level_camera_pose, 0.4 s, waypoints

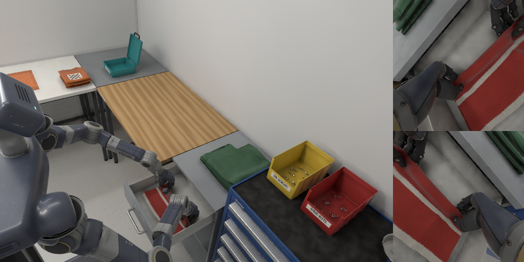R 29 1156 739, -16 98 -10, 66 18 73, 7, tips 18 41 122, 23 63 125, 5 62 125, -13 58 122, -28 58 109. L -80 1156 904, -15 98 -11, -93 -18 -32, 3, tips 18 -44 121, 17 -63 126, 3 -60 124, -12 -56 122, -27 -56 109. Base. Camera 1857, 5 63 77, 100 -8 0
R507789435484598490566518573007t500500500i500500500m500500500r500500500l500500500 L480789476485598489407482468003t500500500i500500500m500500500r500500500l500500500 B500500500

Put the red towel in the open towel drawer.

R508791435484598490566518573000t502533481i497478491m500490496r500498500l500501500 L480791476484598489407481469000t503470482i503526489m501509496r499500500l500499500 B500499500
